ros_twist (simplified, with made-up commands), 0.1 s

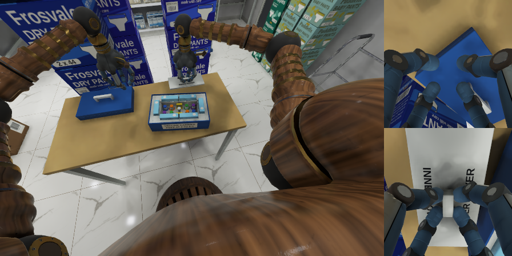R 753 -234 120, 3 0 -100, -61 79 -2, 23, tips 0 -21 179, 23 0 178, 0 21 179, -21 -1 179. L 775 126 172, 0 0 -100, -100 7 0, 42, tips 0 31 179, 31 0 179, 0 -31 179, -31 0 179. Base. Camera 101 -24 666, 47 -18 -87, -36 -93 0

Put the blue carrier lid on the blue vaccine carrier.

right_twist: {linear: {x: -0.164, y: 0.108, z: 0.101}, angular: {x: 0.06, y: -0.02, z: -0.15}}
right_gripper: {position: 0.008}
right_thumb: {thumb_x: 0.000, thumb_y: 0.000, thumb_z: 0.000}
right_index: {index_x: 0.000, index_y: 0.000, index_z: 0.000}
right_middle: {middle_x: 0.000, middle_y: 0.000, middle_z: 0.000}
right_ring: {ring_x: 0.000, ring_y: 0.000, ring_z: 0.000}
left_twist: {linear: {x: 0.057, y: 0.166, z: -0.048}, angular: {x: -0.01, y: 0.03, z: 0.72}}
left_gripper: {position: 0.042}
left_thumb: {thumb_x: 0.000, thumb_y: 0.000, thumb_z: 0.000}
left_index: {index_x: 0.000, index_y: 0.000, index_z: 0.000}
left_middle: {middle_x: 0.000, middle_y: 0.000, middle_z: 0.000}
left_ring: {ring_x: 0.000, ring_y: 0.000, ring_z: 0.000}
cmd_vel: {linear: {x: 0.000, y: 0.000}, angular: {z: 0.00}}
